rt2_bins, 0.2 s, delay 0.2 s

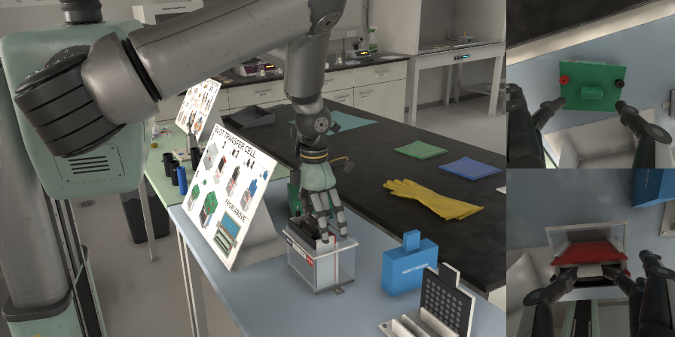R 462 57 154, 0 -1 -100, 27 -96 1, 30, tips 0 -26 145, 23 78 145, 0 22 146, -23 78 145. L 540 396 141, 0 -2 -100, -7 -100 2, 74, tips 0 47 145, 23 -100 131, 0 -45 146, -23 -101 130. Base. Camera 232 -805 643, 10 92 -37, 99 -14 -7

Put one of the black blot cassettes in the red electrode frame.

0 128 128 129 128 128 128 192 128 117 131 128 128 128 128 146 134 128 128 128 128 128 128 128 128 128 103 128 128 128 128 128 128 128 128 128 128 128 128 128 128 128
